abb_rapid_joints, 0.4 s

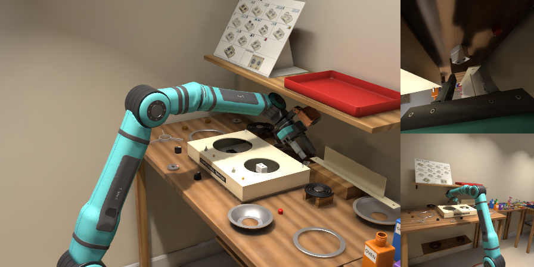R joints 12 23 83 -52 70 98, 859 -338 75, 1 -76 -65, 100 -3 5, 53. Base. Camera -606 -1194 826, 67 64 -38, 69 -72 -1
MoveAbsJ [12.0,22.6,83.1,-52.0,70.2,98.0], vmax, fine, tool0;
g_MoveTo 52.9;
Set_base [0.0,0.0,0.0];

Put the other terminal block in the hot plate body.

MoveAbsJ [15.0,18.0,88.1,-37.4,56.2,73.7], vmax, fine, tool0;
Set_base [-0.1,0.1,0.0];
